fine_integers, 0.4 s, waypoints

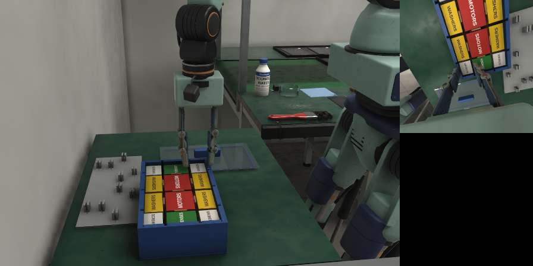R 454 81 851, 0 0 -100, 100 1 0, 41. Camera 530 823 1217, -10 -92 -39, -99 11 0
45374,8124,85054,22067,22316,-6,4117

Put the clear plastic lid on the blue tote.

44781,6074,86402,23464,20843,-18,3016
